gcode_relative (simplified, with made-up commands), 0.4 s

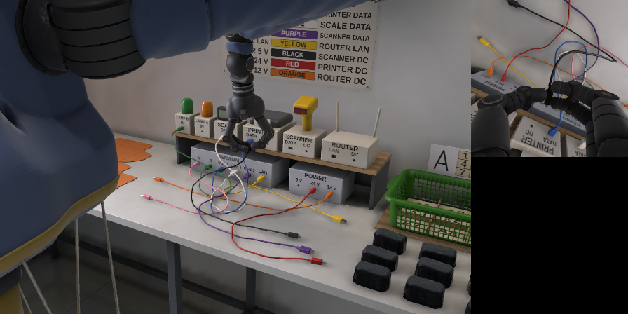R 689 -236 183, 14 -6 -99, -30 95 -10, 5, tips 0 -16 158, 15 12 158, -15 12 160. Base. Camera -550 -763 662, 85 39 -35, 42 -91 0

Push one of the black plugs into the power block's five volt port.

G91 G1 X20.6 Y-61.2 Z-64.8 A-1.1 B0.0 C-10.9 S0.0
